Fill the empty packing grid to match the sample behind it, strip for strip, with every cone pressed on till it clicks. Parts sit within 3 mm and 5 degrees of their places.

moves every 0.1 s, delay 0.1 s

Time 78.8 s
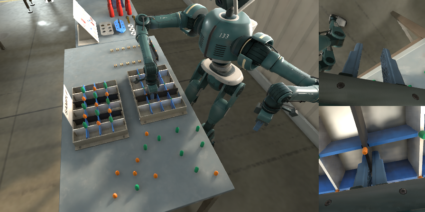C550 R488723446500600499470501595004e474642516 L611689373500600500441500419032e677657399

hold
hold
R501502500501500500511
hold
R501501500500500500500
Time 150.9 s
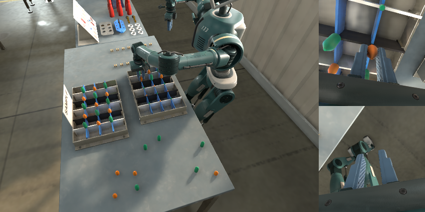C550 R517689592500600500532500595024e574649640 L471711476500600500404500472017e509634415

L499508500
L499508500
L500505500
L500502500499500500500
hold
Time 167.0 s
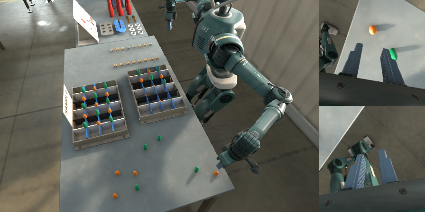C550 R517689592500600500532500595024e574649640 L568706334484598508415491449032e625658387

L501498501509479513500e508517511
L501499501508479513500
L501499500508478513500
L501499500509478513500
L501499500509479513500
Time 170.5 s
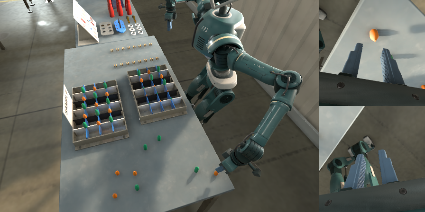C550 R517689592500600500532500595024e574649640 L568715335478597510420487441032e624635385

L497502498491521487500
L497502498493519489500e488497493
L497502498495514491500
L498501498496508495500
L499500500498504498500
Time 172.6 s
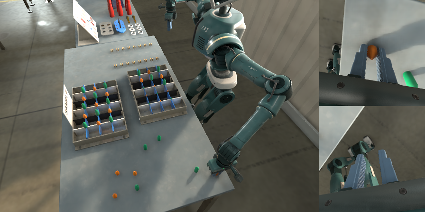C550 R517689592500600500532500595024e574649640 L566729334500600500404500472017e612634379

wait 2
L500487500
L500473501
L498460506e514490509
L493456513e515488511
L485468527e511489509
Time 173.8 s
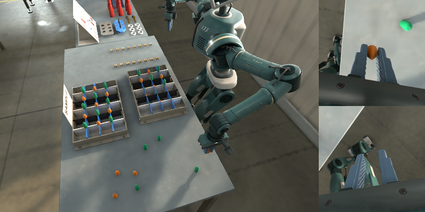C550 R517689592500600500532500595024e574649640 L553709357500600499404500472017e617626383

L473500548e487504492
L473500549e483505490
L473499549e479508488
L473499548e474513486
L473500547500500500500
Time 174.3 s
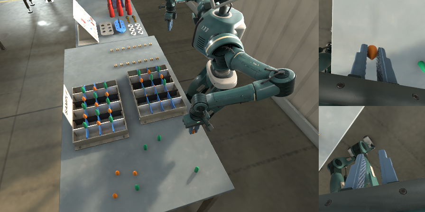C550 R517689592500600500532500595024e574649640 L540709381500600500404500472017e610628379

L473500548
L473500548
L473500548
L473500548
L473500548
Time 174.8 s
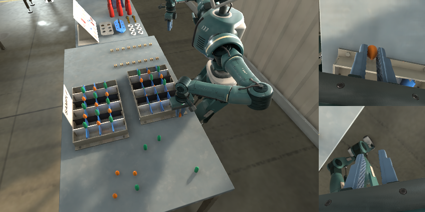C550 R517689592500600500532500595024e574649640 L525709406500600500404500472017e590639371

L473499548
L472499548
L473500548
L473500548e439523522
L473499548e442519527
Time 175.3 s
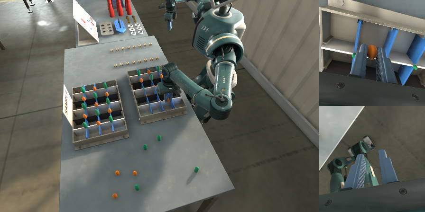C550 R517689592500600500532500595024e574649640 L511709432500600500404500472017e558656374

L473499548
L473500548
L474500546
L479500538
L485500528
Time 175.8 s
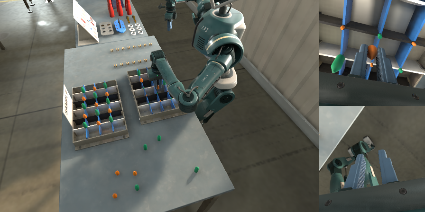C550 R517689592500600500532500595024e574649640 L496709457501600500404500472017e529665391

L492503514
L497507504
L500506500
hold
hold
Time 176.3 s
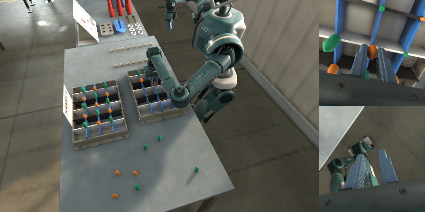C550 R517689592500600500532500595024e574649640 L492711465500600500404500472017e523667398

hold
L500501500
L499503500501500500500
L499506500
L500507500
L501505500
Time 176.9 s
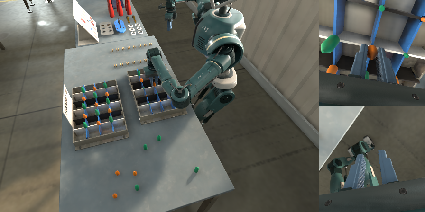C550 R517689592500600500532500595024e574649640 L492712465500600501404500472017e524667397

L500502500
hold
hold
L500505501
L500510500
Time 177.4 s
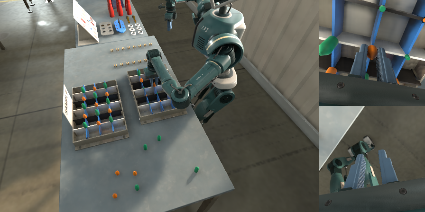C550 R517689592500600500532500595024e574649640 L492713465500600501404500472017e524668397

L500512500
L500514499
L500508499
L501499499
L500497499
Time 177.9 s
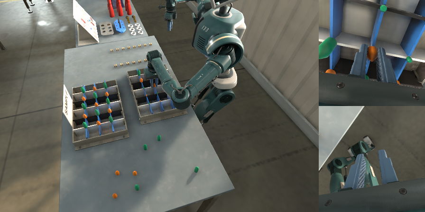C550 R517690592500600500532500595024e574649640 L492715465500600501404500472017e524669397

hold
L500498500
hold
hold
L500499500500500500510
L500499499500500500508
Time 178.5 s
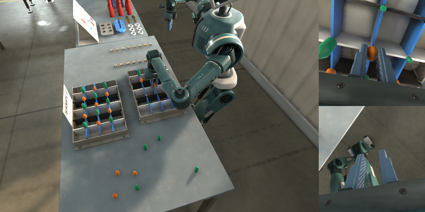C550 R517689592500600500532500595024e574649640 L492715465500600501404500472017e524669397

hold
L500500500
L501499499500500499508
L503491491
L506484481500500500500
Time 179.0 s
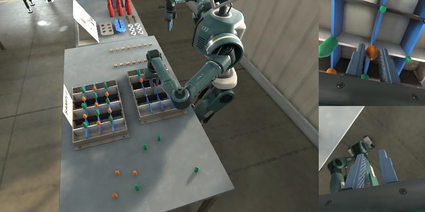C550 R517689592500600500532500595024e574649640 L492714465501600501404501472027e524668397

L512483467
L517486456
L520492450
L521497449
L521500448
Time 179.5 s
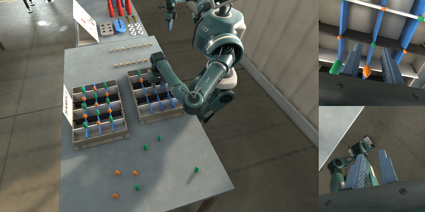C550 R517689592500600500532500595024e574649640 L499707446500600501404501472033e539662383

L521500448499500500500
L521499449
L521499449
L521499448
L521499448
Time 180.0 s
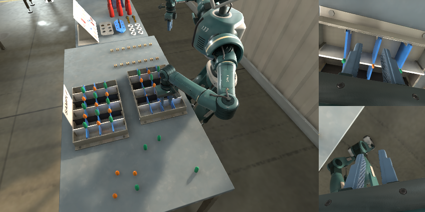C550 R517689592500600500532500595024e574649640 L511707416500600500404500472033e574647370

L521499449
L521499449
L521499448e537480507
L521499448e532485508
L521499449e528488508
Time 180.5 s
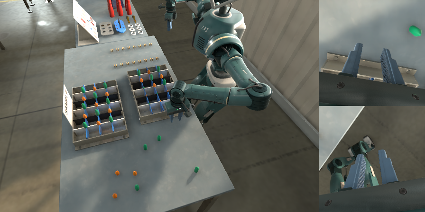C550 R517689592500600500532500595024e574649640 L523706388500600500404500472033e596635373

L521499449e523489508
L521500448e518491507
L521500448e515494506
L520500449
L520503449
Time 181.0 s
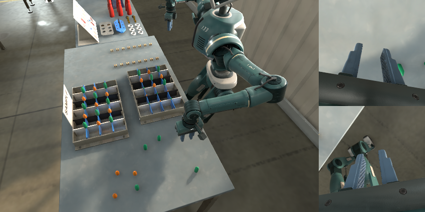C550 R517689592500600500532500595024e574649640 L533706363500600500404500472033e605631376

L520513452
L518522456
L513524467
L508521479
L504512490
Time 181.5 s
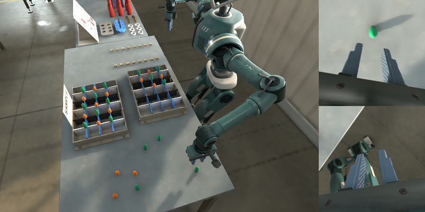C550 R517689592500600500532500595024e574649640 L543714338500600501404501472033e603633375

L501504497
hold
hold
hold
L499513500
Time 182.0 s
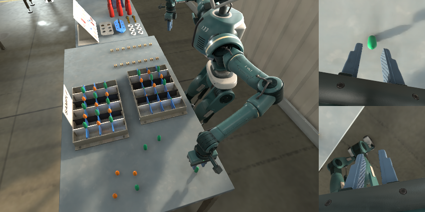C550 R517689592500600500532500595024e574649640 L544716337500600500404500472033e602633375

L499525500
L499530501
L500527500
L500516500
L500506500
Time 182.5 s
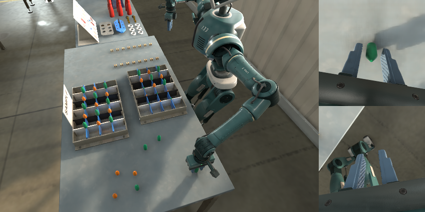C550 R517689592500600500532500595024e574649640 L544728337501600500404501472033e598636373

hold
L501500500500500500468
L500499500
hold
hold
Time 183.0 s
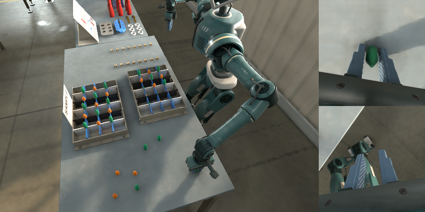C550 R517689592500600500532500595024e574649640 L544729337500600500404500472019e598636373

hold
hold
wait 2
L500487500e508501502
L500473501e513496504
L498460506e515490506
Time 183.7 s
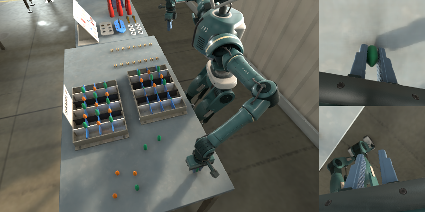C550 R517689592500600500532500595024e574649640 L544725337500600500404500472017e599636373

L494456513e514490506
L485468528
L477485541
L474496548
L473498549
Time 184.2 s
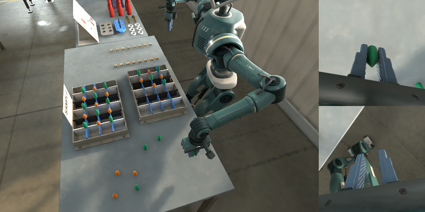C550 R517689592500600500532500595024e574649640 L536710351500600500404500472017e604632375

L473499549
L473500549
L473500549e480514493
L474500549
L473499549
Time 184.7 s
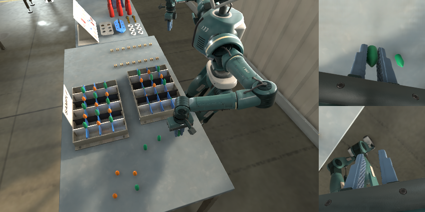C550 R517689592500600500532500595024e574649640 L522709377500600500404500472017e596636373

L474500549
L473500549
L473499549
L473499549
L474500549
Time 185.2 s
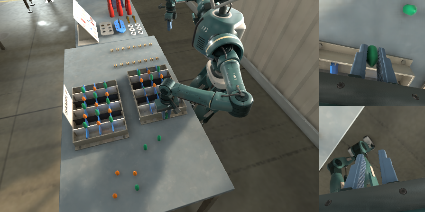C550 R517689592500600500532500595024e574649640 L507709403500600500404500472017e577646370

L473499549e449520511
L473499549
L473499548
L474500549
L473499549
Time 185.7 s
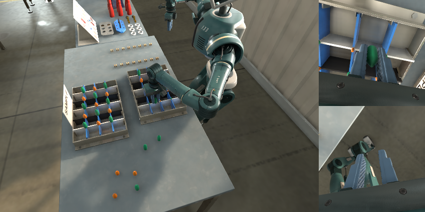C550 R517689592500600500532500595024e574649640 L493709429501600500404501472017e550657377

L473499549
L474500548
L475500547
L479499539
L485500528
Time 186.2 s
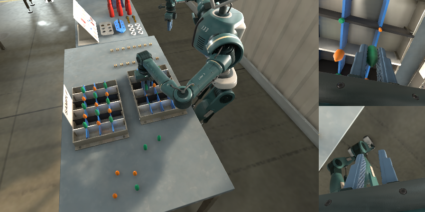C550 R517689592500600500532500595024e574649640 L478708457501600500404501472017e523664397

L492504514
L498507504
L500505500
hold
L500500500
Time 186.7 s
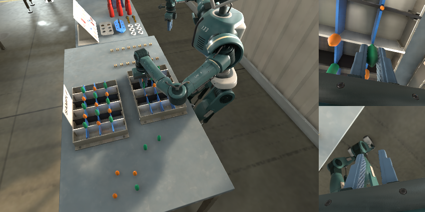C550 R517689592500600500532500595024e574649640 L476710460500600500404500472017e520665400

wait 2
L500502500
L499504500
L499507500
L500508500
L500506500
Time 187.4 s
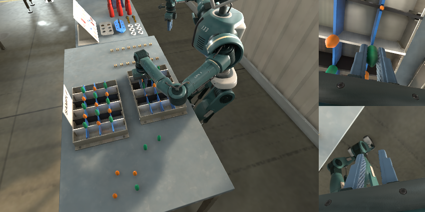C550 R517689592500600500532500595024e574649640 L476713460500600500404500472017e521666401

L500502500
hold
hold
L500505500
L500510500
L500513500
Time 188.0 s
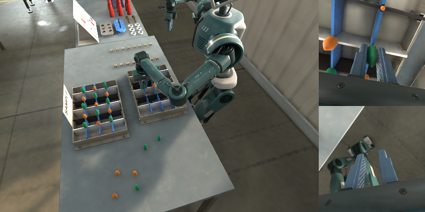C550 R517689592500600500532500595024e574649640 L476714460500600500404500472017e521667401

L500514499
L500508499
L500502499
L500500500
L500500500
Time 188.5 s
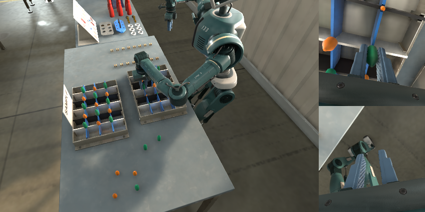C550 R517690592500600500532500595024e574649640 L476715460500600500404500472017e521667401

hold
hold
L500500500500500500510
L500500500500500500508
hold
hold
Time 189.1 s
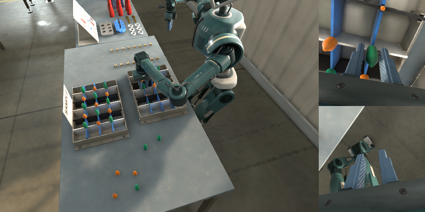C550 R517689592500600500532500595024e574649640 L476715460500600500404500472025e521667401

L500499499500500500507
L503491492
L505481485
L505468482500498500500
L506459483500495500500
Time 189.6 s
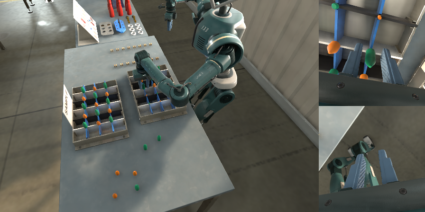C550 R517689592500600500532500595024e574649640 L477709456500600500404500472032e522665398

L513466476500493500500
L520479466500492499500
L525490458500491499500
L527497455500491500500
L528500455500491500500
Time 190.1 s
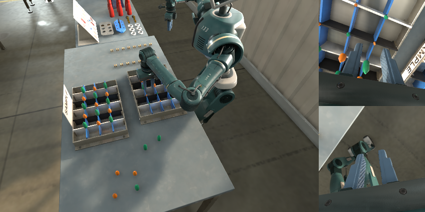C550 R517689592500600500532500595024e574649640 L486696439500600500409500458032e533658386

L528501455500492500500
L528501455500492499500
L528500455500492499500
L527500455499492500500
L527500455499492500500
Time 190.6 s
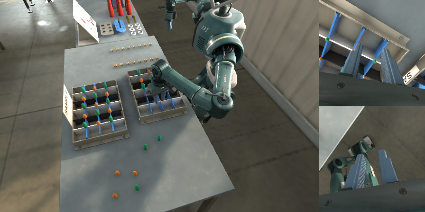C550 R517689592500600500532500595024e574649640 L502696415500600500417500445032e560652373

L528500455500492500500
L528500454500492499500
L528500454500491499500e546481502
L527500455500491500500
L527499455500492500500
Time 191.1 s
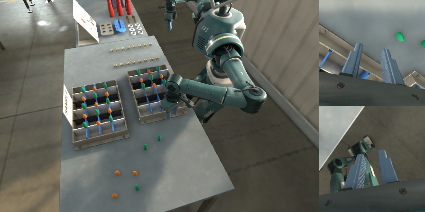C550 R517689592500600500532500595024e574649640 L517696391500600500426500432032e587641371

L528500455500492500500
L527500455500492500500
L526500457499493500500
L522500465499495500500
L516500475500496500500e512498505
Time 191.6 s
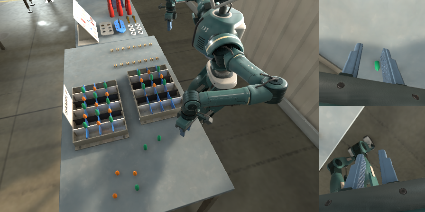C550 R517689592500600500532500595024e574649640 L531696367500600500436500423032e604633376

L508500487
hold
hold
hold
L500500500 B499501499
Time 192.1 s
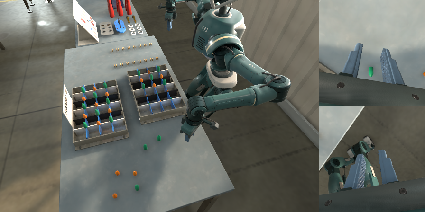C550 R517689592500600500532500595024e574649640 L534696362500600500438500421032e608632377

B497504495
B495509488
B492514482
B490518476
B487522471
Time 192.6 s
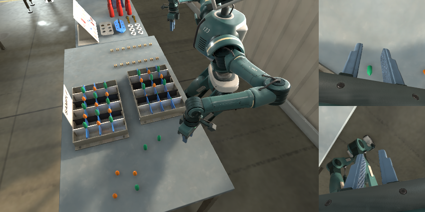C550 R523689590500600500536500593024e580649637 L531696360500600500435500424032e606632373

B485526466
B483530461
B482533457
B481535454
B480537452
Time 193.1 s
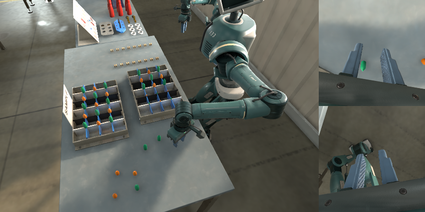C550 R544689583500600500549500587024e606649622 L520696355500600500425500434032e596632358

B479538450
B478539450
B478539449
B479539450
B480538451
